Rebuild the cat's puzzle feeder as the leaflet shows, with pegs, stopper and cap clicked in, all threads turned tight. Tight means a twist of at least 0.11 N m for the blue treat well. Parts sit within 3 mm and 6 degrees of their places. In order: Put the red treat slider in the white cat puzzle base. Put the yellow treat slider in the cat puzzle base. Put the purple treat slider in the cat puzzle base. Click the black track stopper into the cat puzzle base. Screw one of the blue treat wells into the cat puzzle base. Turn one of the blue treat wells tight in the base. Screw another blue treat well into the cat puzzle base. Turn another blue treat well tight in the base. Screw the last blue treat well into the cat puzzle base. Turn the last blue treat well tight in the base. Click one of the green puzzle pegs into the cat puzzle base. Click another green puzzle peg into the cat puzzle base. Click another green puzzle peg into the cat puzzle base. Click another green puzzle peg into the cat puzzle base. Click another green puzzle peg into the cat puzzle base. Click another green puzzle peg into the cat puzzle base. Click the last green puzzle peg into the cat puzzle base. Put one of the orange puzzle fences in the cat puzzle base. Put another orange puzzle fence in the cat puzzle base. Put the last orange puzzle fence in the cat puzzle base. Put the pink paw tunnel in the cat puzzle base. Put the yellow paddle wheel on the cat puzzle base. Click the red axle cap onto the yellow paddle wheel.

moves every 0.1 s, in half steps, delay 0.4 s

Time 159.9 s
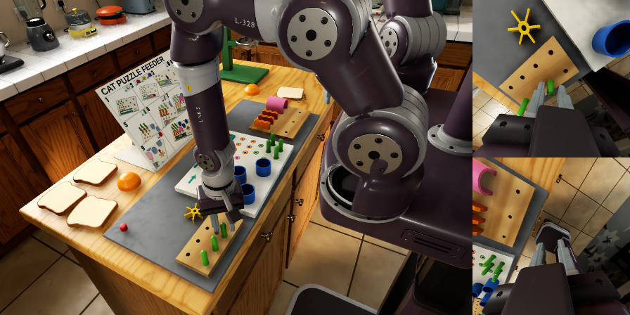C539 R572625479501600501598499519027e574499469 L484643363500600500598500520027e488516361

L501486498
L501470498
L504444499
L506426506e554436484
L515430535
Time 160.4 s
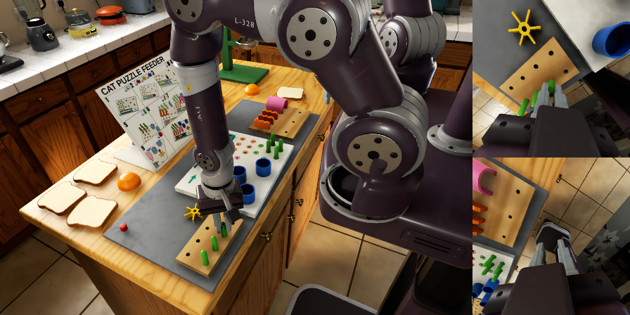C539 R572625479501600501598499519027e574499469 L484643363500600500598500520013e488516361

L527448567
L535472588
L537490600
L539500601
L539500601504500499500
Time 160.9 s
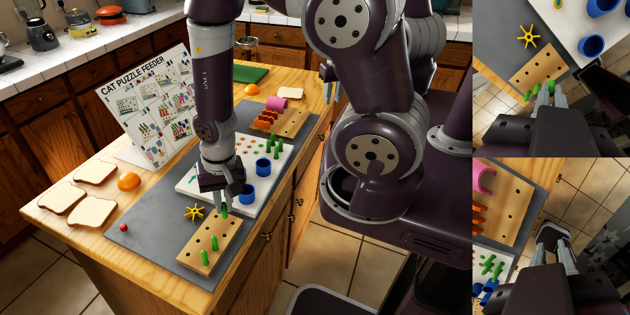C539 R572625479501600501598499519027e574499469 L486628368499600500598501520013e498503359

L541500600
L541498598
L539498599
L539500599
L539500601
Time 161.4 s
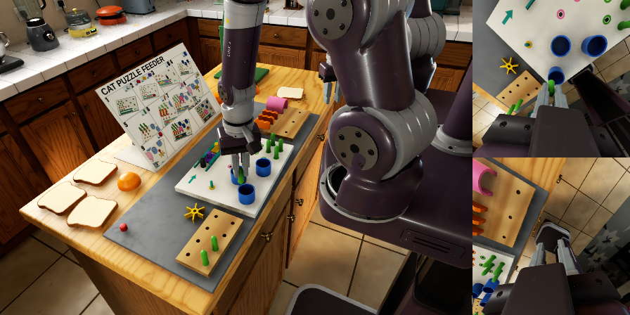C539 R572625479501600501598499519027e574499469 L496626394499600499598501520013e510503374

L538502597
L535510588
L531520572
L520528544
L508528519
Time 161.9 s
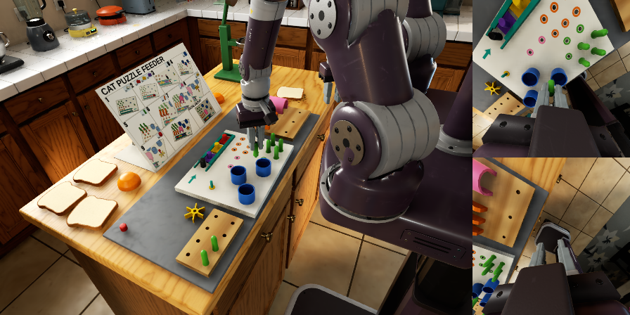C539 R572625479501600501598499519027e574499469 L507626421499600499598501520013e520508387

L503516503
hold
hold
hold
hold
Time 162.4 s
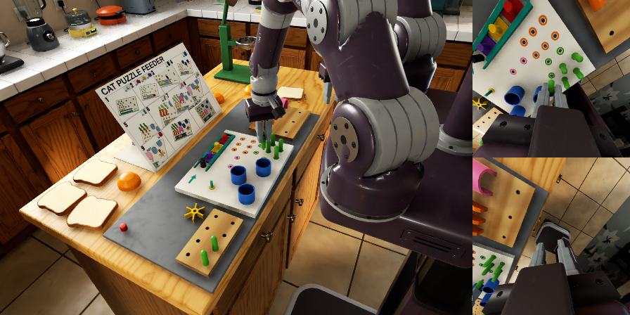C539 R572625479501600501598499519027e574499468 L512632434499600499598501520013e524517396

hold
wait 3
L501512496
L501528496
L499538496
L499538496
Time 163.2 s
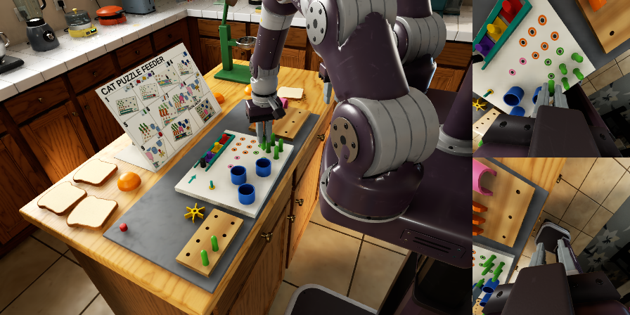C539 R572625479501600501598499519027e574499469 L512632434499600500598501520013e524517396

L501532496
L501522498
L501518498
L501522498
hold
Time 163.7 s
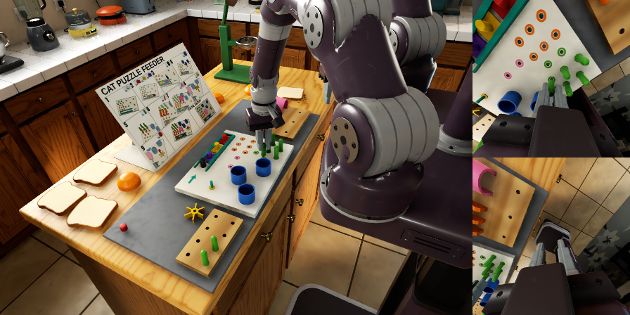C539 R572625479501600501598499519027e574499469 L512640434500600499598501520013e523523399

hold
L501504496
L501498496
L501496496
hold
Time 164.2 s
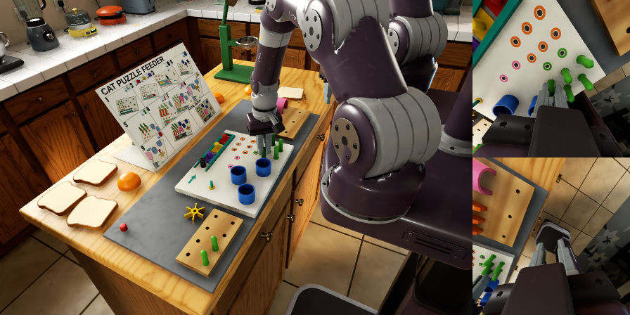C539 R572625479501600501598499519027e574499469 L512643434499600500598501520013e523525400

hold
L501496496500500500514
hold
hold
hold
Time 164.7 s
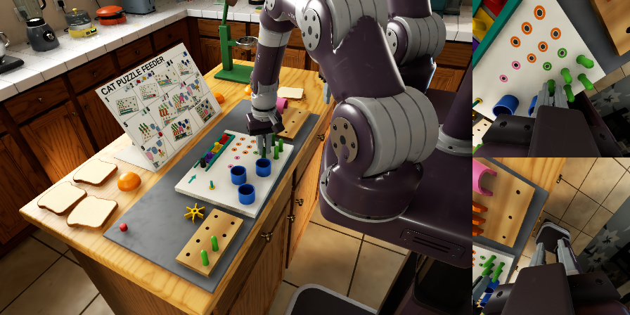C539 R572625479501600501598499519027e574499469 L512643434500600500598500520013e523525400

L501496498
L501484498
L500470494
L494454479
L485444459
L474460429
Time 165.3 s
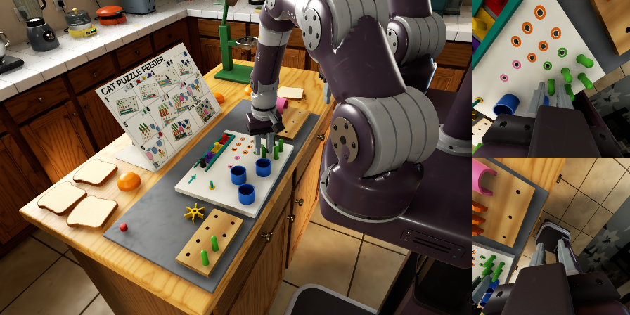C539 R572625479501600501598499519027e574499469 L512642434500600500598500520027e523525400

L465484406
L460498397
L459500395
L461498395
L463498394
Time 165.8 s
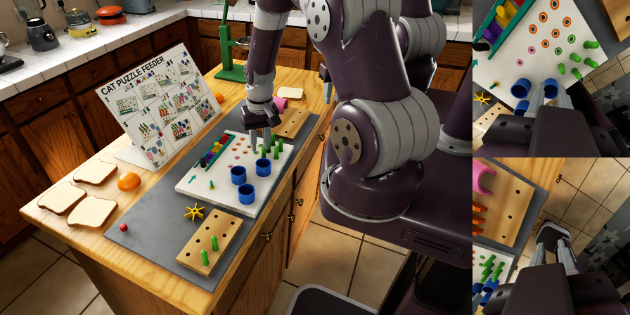C539 R572625479501600501598499519027e574499469 L507632423500600500598500520027e521514392

L461500393
R501498498 L461500393
L461500393
L461500393
L461498395
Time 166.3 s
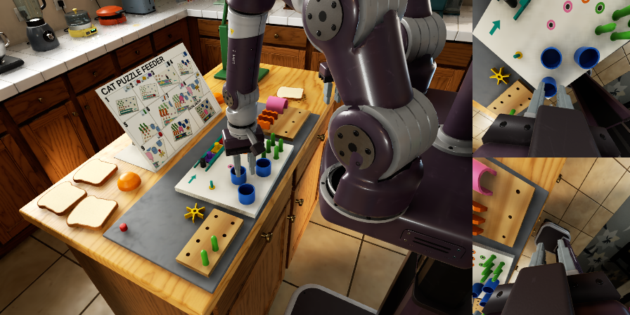C539 R572625479501600501598499519027e574499469 L496631396500600501598500520027e510508380

L461500395
L463504399
L469510411
L480518443
L492522473
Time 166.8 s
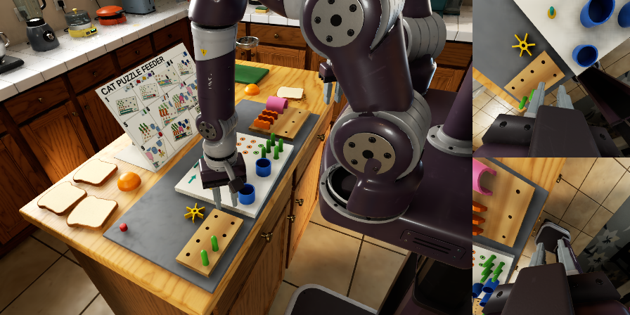C539 R572625479501600501598499519027e574499469 L485631369501600501598499520027e499506363

L499516490
L503508495
hold
hold
hold
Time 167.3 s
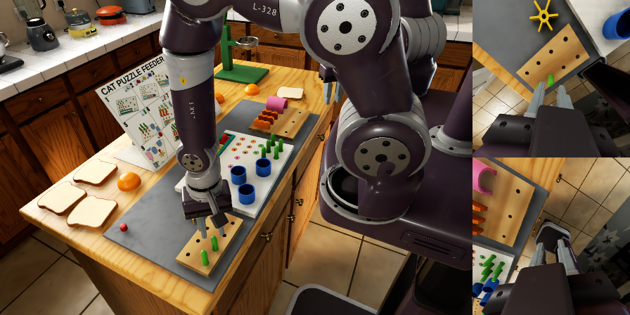C539 R572625479501600501598499519027e574499469 L479635354501600501598499520027e491509350

L499500498
L499502498
L501508498
L501516498
L501526498
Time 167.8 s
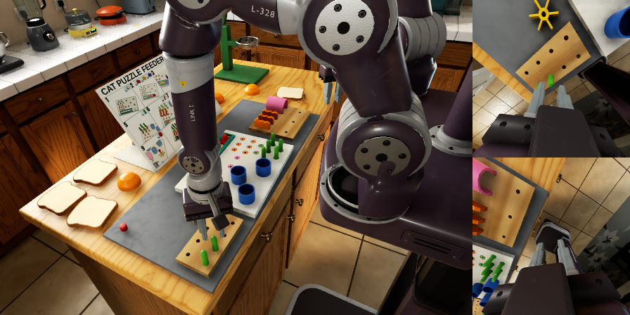C539 R572625479501600501598499519027e574499469 L479636354500600500598500520027e491510350

L502532499
L502524499
L501512498
hold
hold
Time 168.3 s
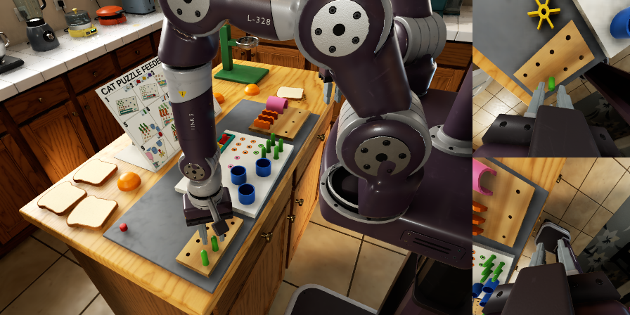C539 R572625479501600501598499519027e574499469 L479641354500600500598500520027e489513350

L502498499
L502500499500500500473
hold
hold
hold
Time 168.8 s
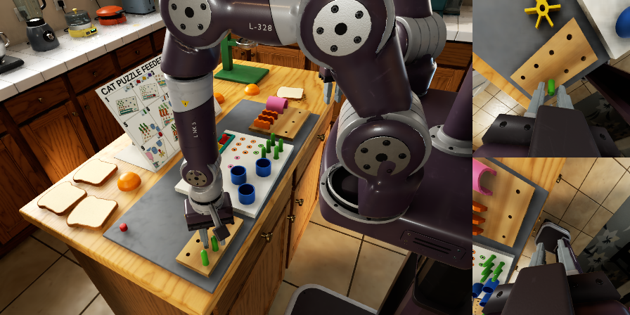C539 R572625479501600501598499519027e574499469 L479643354500600500598500520027e489517350

L501496498
L501486498
L501470498
L502442501
L507422508
L514432540
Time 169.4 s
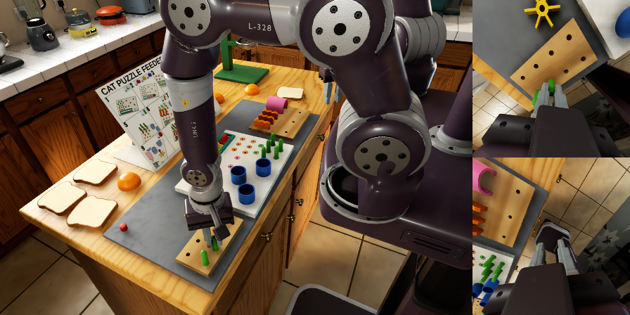C539 R572625479501600501598499519027e574499469 L479643354500600500598500520013e489517350

L525452574
L529474596
L532492603
L532500605
L534500605
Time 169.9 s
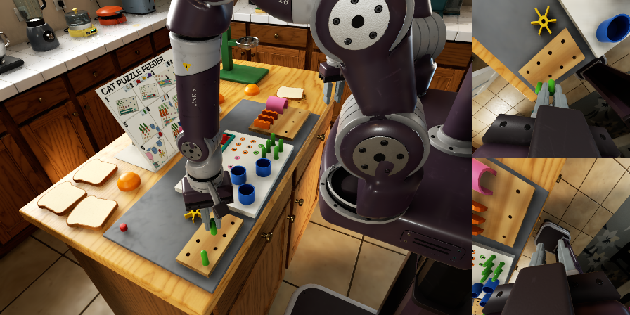C539 R572625479501600501598499519027e574499469 L480629358500600500598500520013e497504351

L534498605e526508565
L535498606
L534500605
L534500605
L534498605
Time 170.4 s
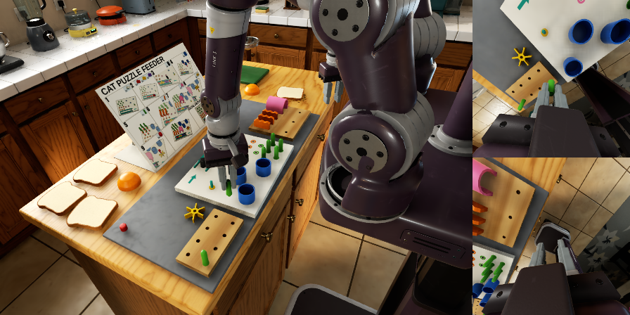C539 R572625479501600501598499519027e574499469 L488626384500600499598501520013e506503368

L534498603
L536500602
L534500605
L534500605
L533500601
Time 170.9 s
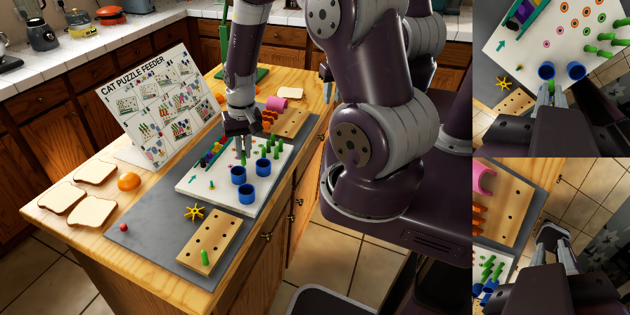C539 R572625479501600501598499519027e574499469 L498626412499600499598501520013e515507383

L531510593
L526520578
L517528547
L508528519
L501518504
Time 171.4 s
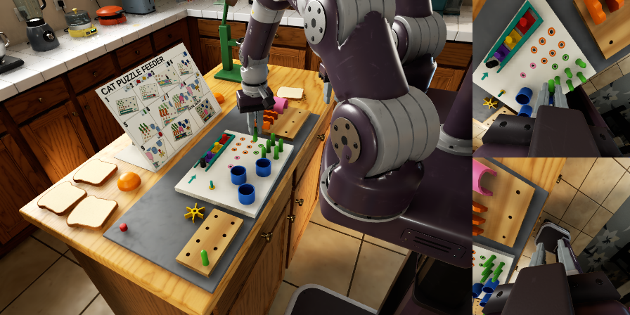C539 R572625479501600501598499519027e574499468 L507626440500600499598501520013e522517396

hold
L501498498
hold
hold
hold
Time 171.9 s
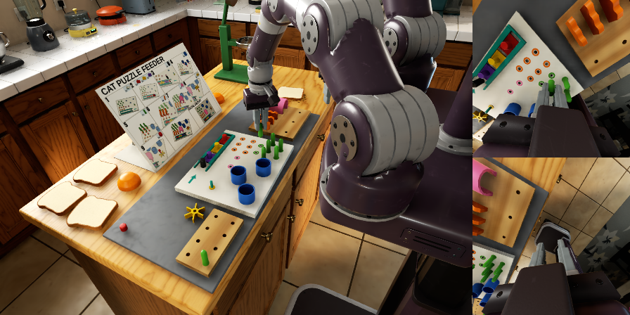C539 R572625479501600501598499519027e574499468 L510632451500600499598500520013e524527403

hold
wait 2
L501512496
L503526495
L503536495
L501538498
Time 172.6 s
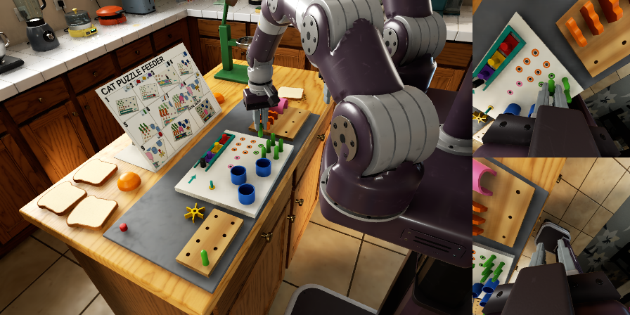C539 R572625479501600501598499519027e574499469 L510632451500600500598500520013e524527403

L501532498
L501522496
L501518496
L501522496
hold
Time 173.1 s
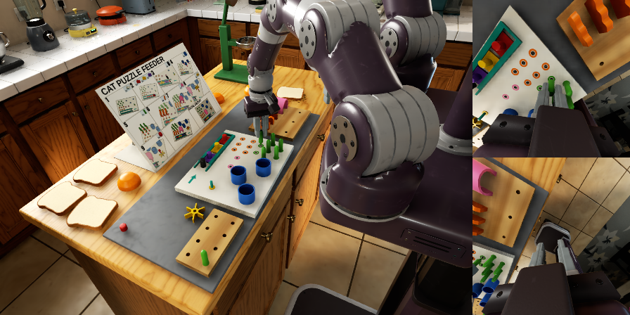C539 R572625479501600501598499519027e574499469 L511640451500600499598500520013e524532404

hold
L501504496
L501498496
L501496496
hold
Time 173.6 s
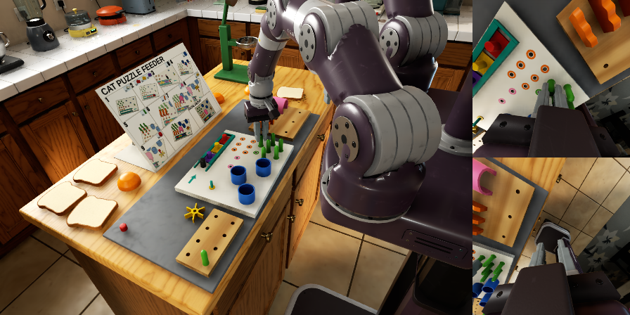C539 R572625479501600501598499519027e574499469 L511643451500600500598500520013e524535405

hold
hold
hold
L501496498500500500514
hold
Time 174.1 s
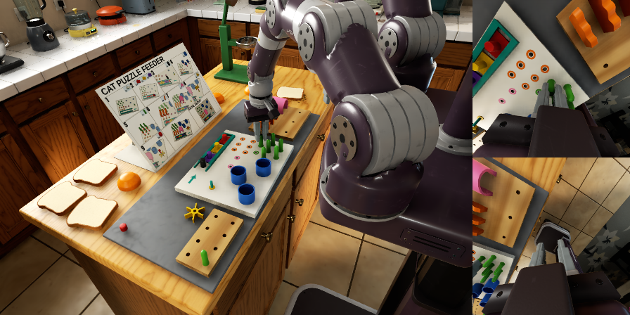C539 R572625479501600501598499519027e574499469 L511643451500600500598500520013e524534405

hold
hold
L501490498
L501478498
L497462484
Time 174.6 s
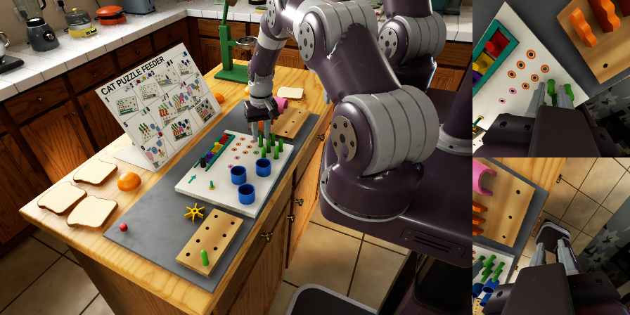C539 R572625479501600501598499519027e574499468 L511642451500600500598500520027e524534405

L491446463
L481448439
L473472412
L468492395
L466498389
L466500389
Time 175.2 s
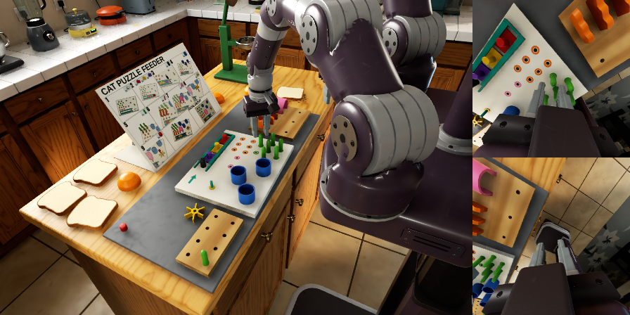C539 R572625479501600500598499519027e574499469 L510635448500600500598500520027e523527402

L467500391
L467500391
L466498389
L466498389
L468500389
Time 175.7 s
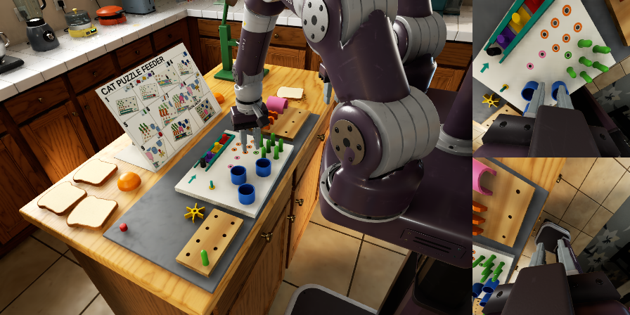C539 R572625479501600501598499519027e574499469 L501632423500600501598500520027e516514390

L468500389
L466500389
L466500389
L466500389
L468500389
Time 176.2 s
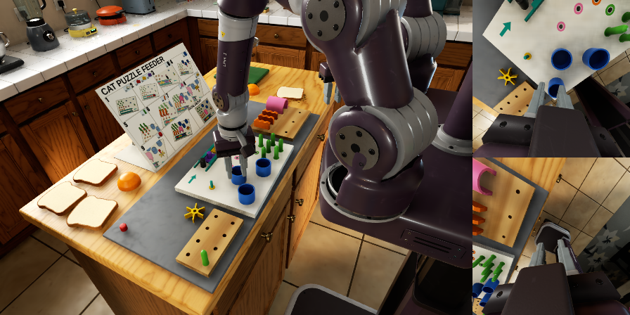C539 R572625479501600501598499519027e574499469 L491631394500600501598499520027e506508376

L468500389
L468502390496498501500
L469506399
L478514423
L489520457
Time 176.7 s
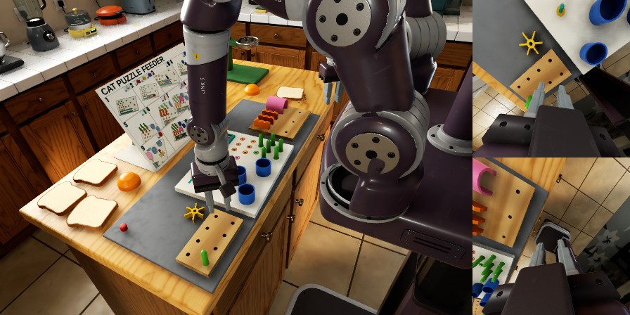C539 R572625479501600501598499519027e574499469 L481631366501600501598499520027e496506357

L497518482
L500510494
L501504496
hold
hold
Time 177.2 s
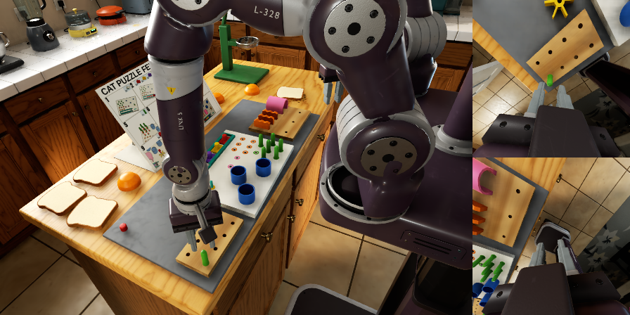C539 R572625479501600501598499519027e574499469 L474634345501600501598499520027e489509342

hold
hold
L502508499
L502518501
L502528499
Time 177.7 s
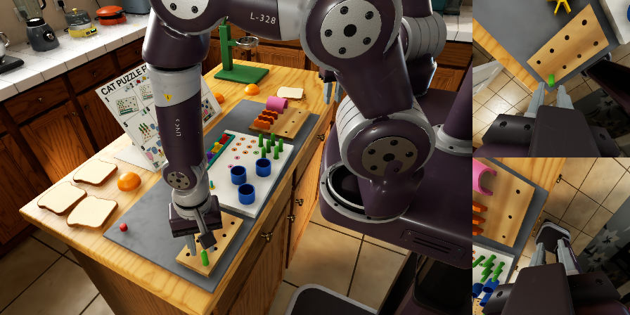C539 R572625479501600501598499519027e574499469 L474636345500600500598500520027e488510342

L501532498
L501524498
L502512499e502514499
L504504499
hold
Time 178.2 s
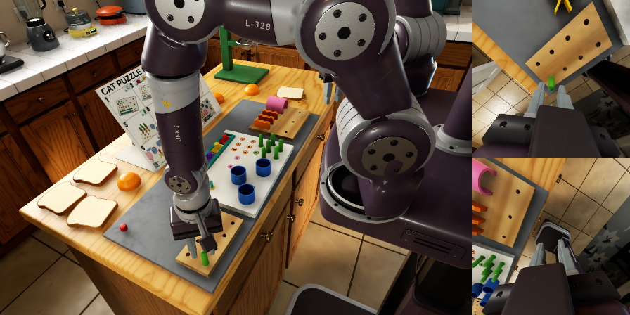C539 R572625479501600501598499519027e574499469 L474640345500600500598500520027e486514343

hold
L501498498500500500473
hold
hold
hold
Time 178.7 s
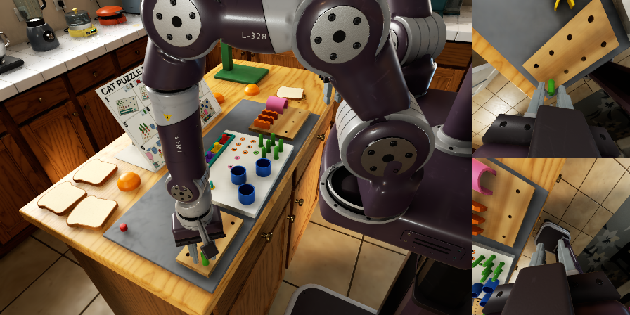C539 R572625479501600501598499519027e574499469 L474643345500600500598500520027e485517343

L502492499
L502480499
L502456501
L503430503
L510424524
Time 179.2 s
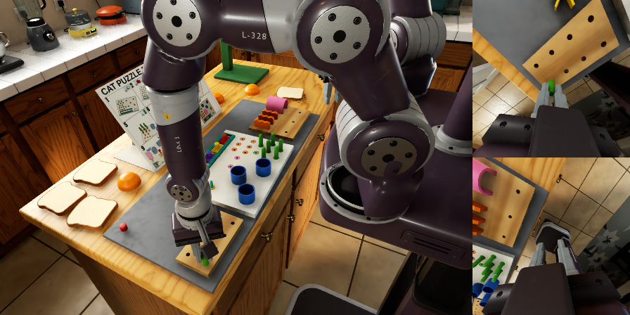C539 R572625479501600501598499519027e574499469 L474643345500600500598500520013e485517343

L520440559
L528464585
L532486599502502499500
L532496605
L533498607
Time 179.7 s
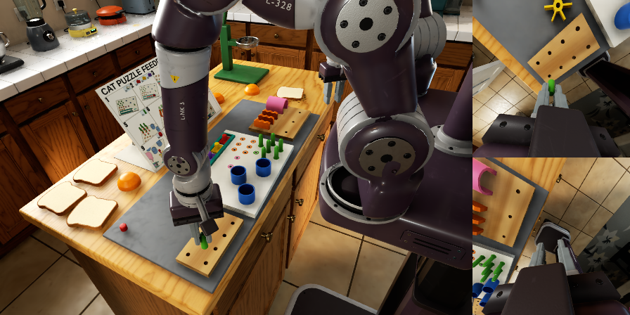C539 R572625479501600501598499519027e574499469 L475629349500600500598501521013e493506343

L535498606
L536500604
L536500604
L534498605
L532498605
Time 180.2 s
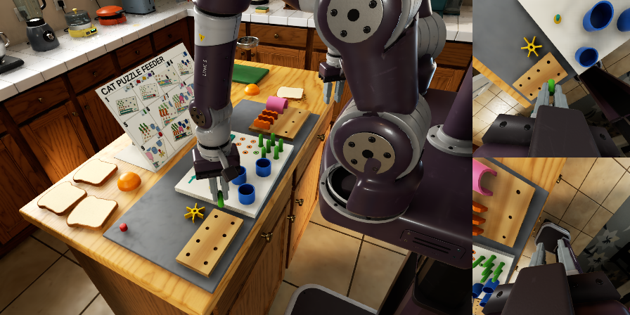C539 R572625479501600501598499519027e574499469 L484626375499600499598501520013e503503360

L534498605
L534500605503500497500
L534498605
L534498605
L534500603
